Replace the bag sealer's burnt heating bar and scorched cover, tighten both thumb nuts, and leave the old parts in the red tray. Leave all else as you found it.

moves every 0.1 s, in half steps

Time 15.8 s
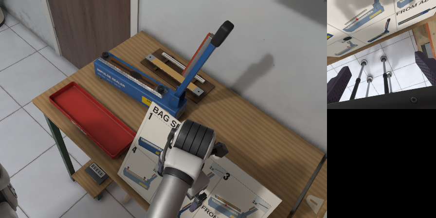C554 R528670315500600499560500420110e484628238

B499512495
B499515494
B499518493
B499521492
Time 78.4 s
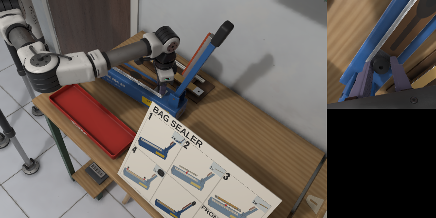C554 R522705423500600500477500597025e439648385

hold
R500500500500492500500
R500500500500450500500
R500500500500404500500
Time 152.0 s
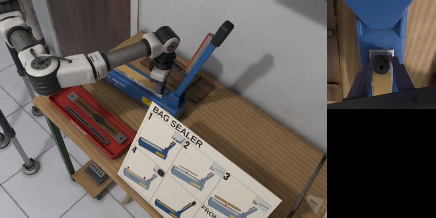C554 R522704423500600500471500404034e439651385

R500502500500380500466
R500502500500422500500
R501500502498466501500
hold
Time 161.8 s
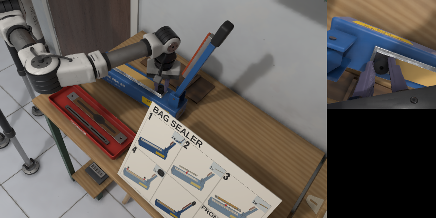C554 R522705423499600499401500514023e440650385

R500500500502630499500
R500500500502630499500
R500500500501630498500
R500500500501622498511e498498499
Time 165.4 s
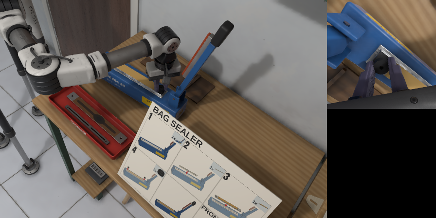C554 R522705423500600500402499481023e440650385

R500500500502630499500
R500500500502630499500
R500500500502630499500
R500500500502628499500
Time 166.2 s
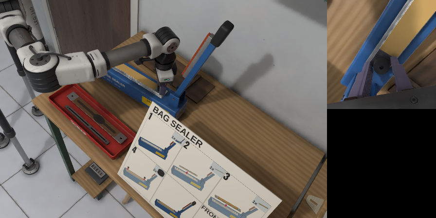C554 R522705423500600500480500598032e439648385

R500500500500506500500
R500500500500492500500
R500500500500450500500
R500500500498404501500
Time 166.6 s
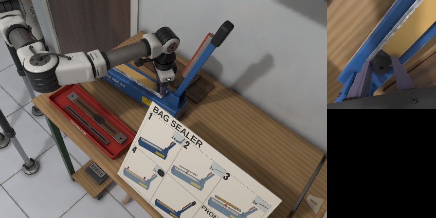C554 R522705423500600500462500593034e439648385

R500500500498376501500
R501500502500370500500
R500500500500370500500
R500500500500372500500
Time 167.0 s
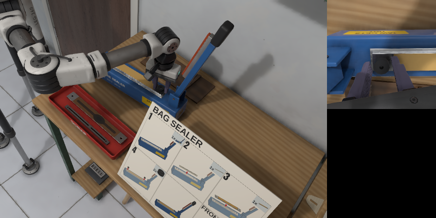C554 R522705423500600500404500529034e439649385

R500500500498372501500
R500500500498370499500
R500500500499370498500
R500500500500370500500
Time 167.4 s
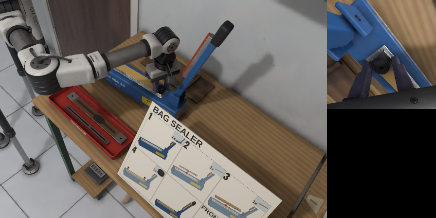C554 R522705423500600500418501443034e439650385

R500500500498372501500
R500500500498370501500
R500500500498370501500
R500500500500378500466
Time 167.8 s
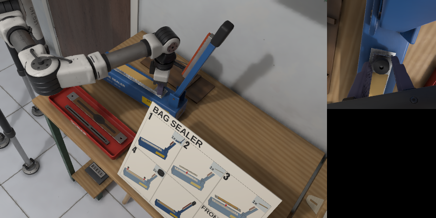C554 R522705423500600500493500400034e440651385

R500502500500422500500
R500502500500468500500
hold
R500500500
hold
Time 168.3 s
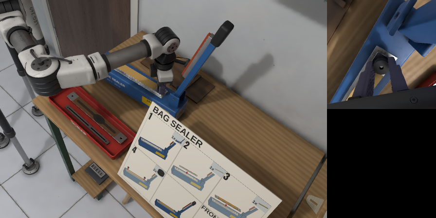C554 R522705423500600500517500401024e439652385

R500500500500508500500
R500500500500550500500e498506499
R500500500500596500500
R500500500500622500500
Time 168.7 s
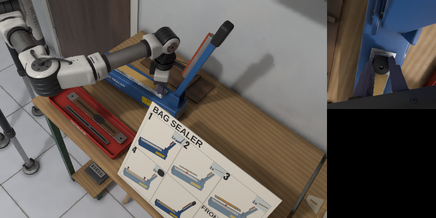C554 R522705423500600500474500403024e440652385

R500500500502628499500
R500500500502630499500
R500500500502630499500
R500500500502630499500
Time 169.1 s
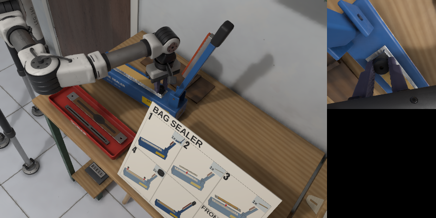C554 R522705423500600500409500460024e439650385

R500500500502630499500e498498499
R500500500502630499500
R500500500502628499500
R500500500502628499500
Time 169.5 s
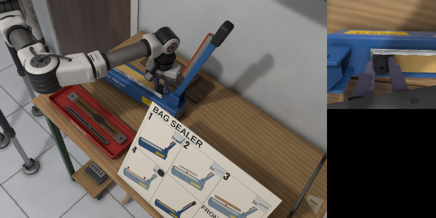C554 R522705423500600500411500546024e439649385

R500500500502630499500e500496500
R500500500502630501500
R500500500502622501510
R500500500500580500500
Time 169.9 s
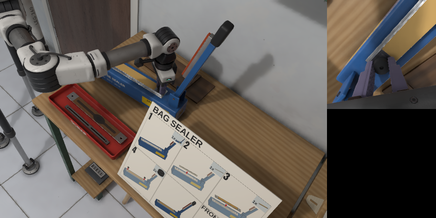C554 R522705423500600500477500597023e439648385

R500500500500534500500
hold
hold
hold
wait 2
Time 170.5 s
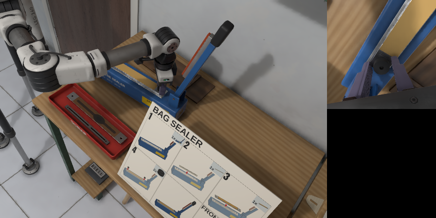C554 R522705423500600500483500599034e439648385

R500500500500450500500
R500500500500400500500
R500500500500372500500
R500500500500372500500
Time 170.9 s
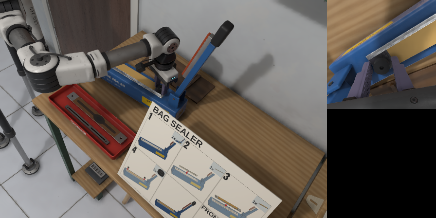C554 R522705423500600500443500582034e439649385

R500500500500372500500
R500500500498370499500
R500500500498370499500
R500500500498370501500
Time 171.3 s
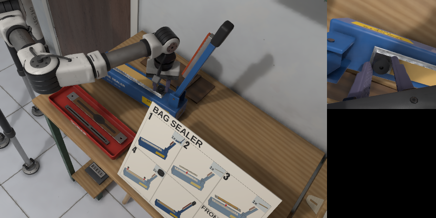C554 R522705423500600500400500496034e439650385

R500500500500370500500
R500500500500370500500
R500500500500372500500
R500500500498372501500e500512500
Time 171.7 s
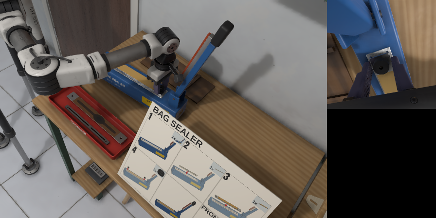C554 R522705423500600500441500419034e439651385

R501500502498370499500
R501502502498378501466
R500500500500420500500
hold
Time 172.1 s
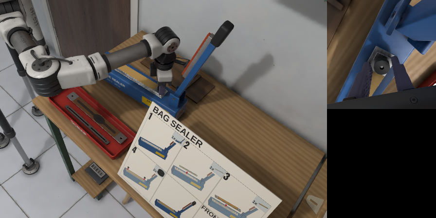C554 R522705423500600500515500401031e440652385

R499500498500494500500
hold
hold
R500500500500508500500
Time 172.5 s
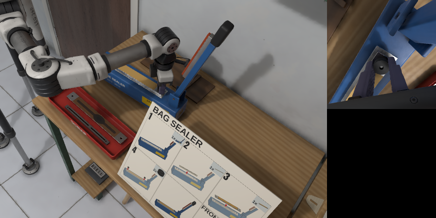C554 R522705423500600500518500402023e439652385

R500500500500544500500
R500500500500586500500
R500500500500608500500
R500500500502612499500
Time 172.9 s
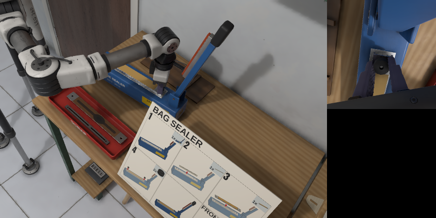C554 R522705423500600500470500405023e439652385

R500500500502614499500
R500500500502614499500e502502499
R500500500502614499500
R500500500502614499500
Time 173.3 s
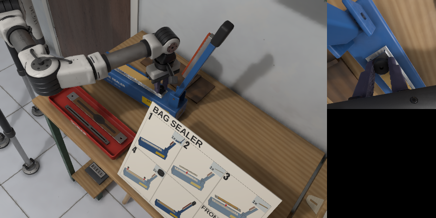C554 R522705423500600500411500454023e439651385

R500500500502614499500
R500500500502612499500
R500500500502604499500
R500500500500592500500
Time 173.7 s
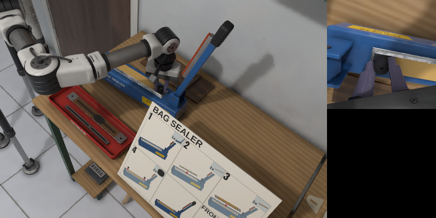C554 R522705423500600500404500527023e439650385

R500500500500578500500
R500500500500566500500
R500500500502552499500
R500500500502540499500
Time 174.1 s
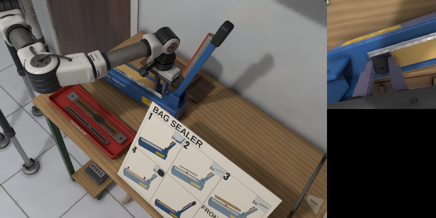C554 R522705423500600500426500567023e439649385

R500500500500524500500
R500500500500512500500
hold
hold
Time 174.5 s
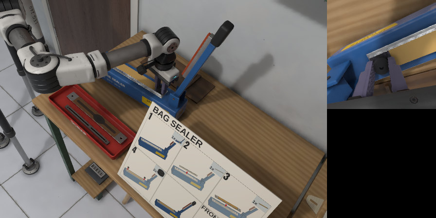C554 R522705423500600500433500574023e439649385

R500500500500502500515
hold
hold
hold
R500500500500502500500
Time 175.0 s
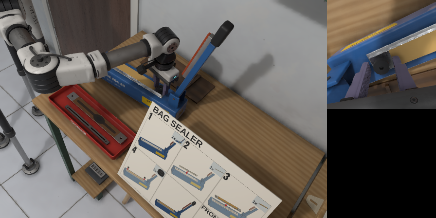C554 R522705423500600500433500575038e439649385

hold
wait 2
R500488500
R499476502
R495462512500496500500
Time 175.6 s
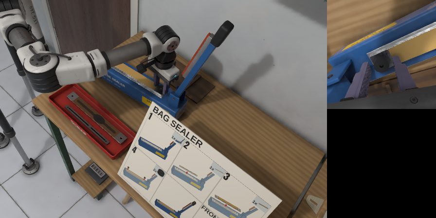C554 R522703423500600500434500575038e439648385

R488460526500488500508
R473478557500474500500
R458506585500460500500
R447530607501450502500
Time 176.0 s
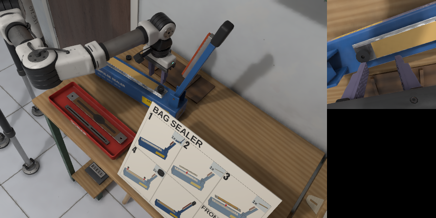C554 R517699433501600500422501563046e439645385

R443538616501446502500e522526513
R440542619501446502500
R437546617500446500500
R437546616500444500500
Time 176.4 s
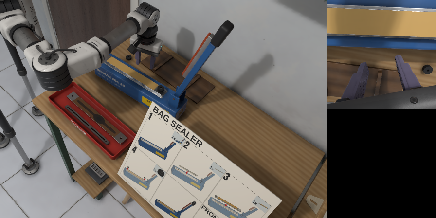C554 R505707456500600499405500530046e445650389

R437548616502444499500
R437550609502446501500
R441548600501450502500
R454536576500460500500
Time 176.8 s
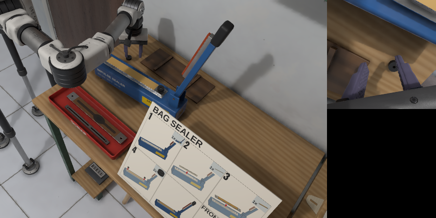C554 R493717478500600500400500493046e453654396

R470522551500474500500
R486510524502488499500
hold
hold
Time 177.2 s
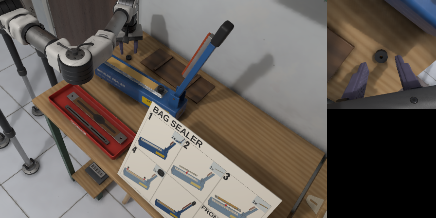C554 R488720485501600500402501481046e457656400

hold
hold
R500506500
R500512500
R500522500498502501500
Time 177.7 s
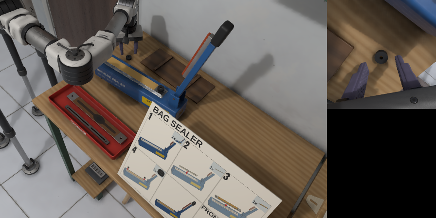C554 R488721485500600500402501481046e457656400

R502530499499504502500
R500534500
R499530498
R499522498
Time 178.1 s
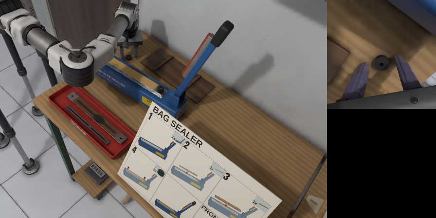C554 R488727485499600500402499483046e457659400

R500512500
R500506500
hold
hold
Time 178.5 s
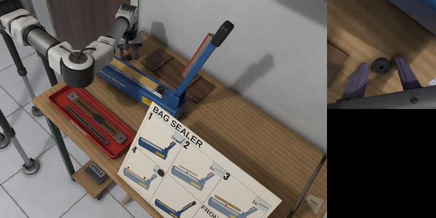C554 R489729485499600500402499483046e457660400

R500500500500500500460
R500500500500500500460
R500500500500500500460
hold
R500500500500500500465
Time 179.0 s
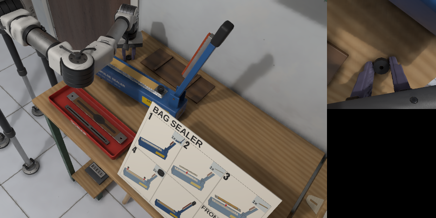C554 R489729485499600500402499483024e457660400

hold
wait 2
R500492500
R500478500e497500495
R494456493499496498500
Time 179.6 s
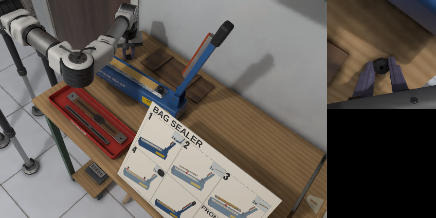C554 R489727485499600500402499483024e457660400

R486438485500488500500
R470422471500476500500
R457412455500466500500
R446412442500460500500
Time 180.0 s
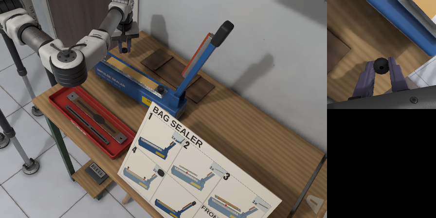C554 R483712479501600500405501468024e451652394

R440418435501456502500
R437426432501454502500
R440436435499456502500
R452454450498466501500
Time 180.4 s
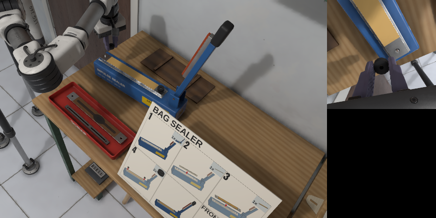C554 R471697466500600500419501441024e436646383

R469472469498478501500
R486488485501490502500
hold
hold
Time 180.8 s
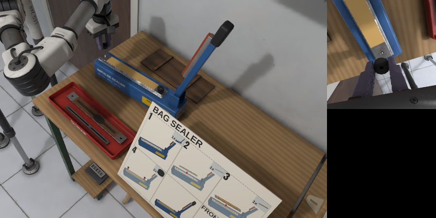C554 R467693462500600500425500433024e430646380

hold
R500506500
R500514500e502514501
R500526500
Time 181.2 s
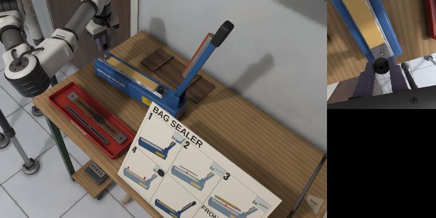C554 R467695462500600500425500433024e430647380

R501534498
R501536498
R500532500
R500524500
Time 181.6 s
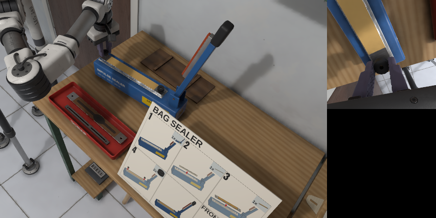C554 R467702462500600500425500434024e430651379

R500518500
R500512500
R500510500
hold
hold
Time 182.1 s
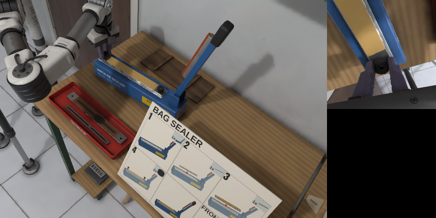C554 R467704462500600500425500433024e430652379

R502504499499528498500
R502504499500558500500
R502504499500588500500
R502504499500606500500
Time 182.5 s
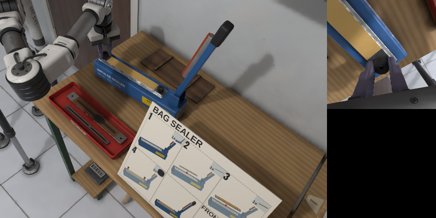C554 R467704462500600500408500462023e430650379

R502504499500616500500e499484502
R502504499500618500500
R502504499500618500500
R502504499500620500500
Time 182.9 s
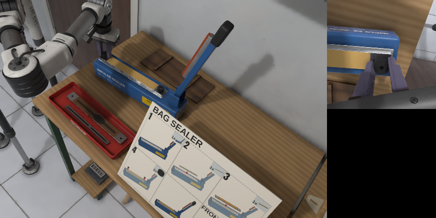C554 R467704462500600500408500540023e429646379

R502504499501620502500
R502504499501620502500e499482502
R502504499500618500500
R502504499500618500500
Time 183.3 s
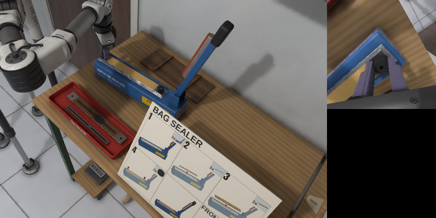C554 R467704462500600500466500594023e428642380

R502504499500618500500
R502504499500620500500
R502504499500620500500e497476505
R502504499501620502500
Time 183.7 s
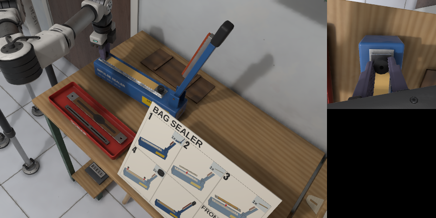C554 R467704462500600500545500589023e428636381

R502504499501618502500
R502504499500618500500
R502504499500618500500
R502504499500612500511e496472507
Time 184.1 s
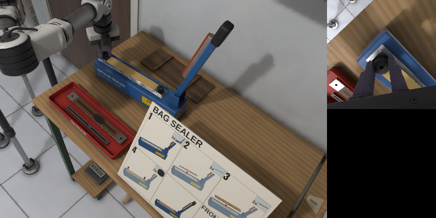C554 R467704462500600500596500529023e427629382

R502504499500574500500
R502504499500532500500
hold
hold
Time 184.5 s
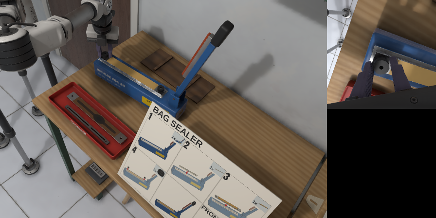C554 R467704462500600500600500496034e426627383

hold
R500498500500492500500
R500500500500450500500
R500500500500404500500
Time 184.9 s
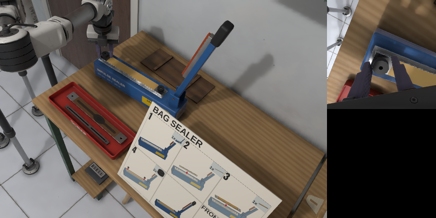C554 R467704462500600500600500509034e426628382

R500500500500378500500
R500498500500372500500
R500500500500370500500
R500500500499370498500e506538492
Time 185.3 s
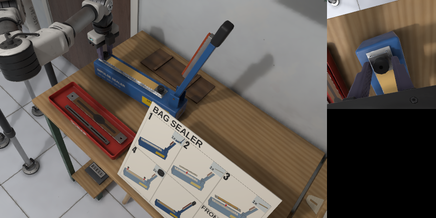C554 R467704462500600500558500582034e427635381

R498500501499372498500
R498500501499372498500
R500500500500370500500
R500500500500370500500
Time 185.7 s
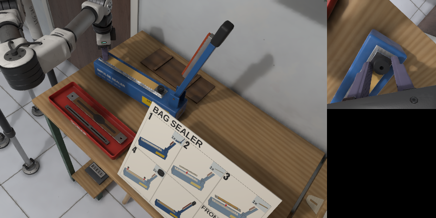C554 R467704462500600500472500596034e428641380

R500500500499370498500e503530497
R500500500499370498500
R500498500500372500500
R500498500500380500466
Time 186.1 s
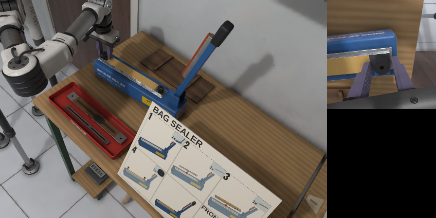C554 R467704462500600500408500538034e429646379

R498500501500420500500
hold
R500500500500494500500
hold
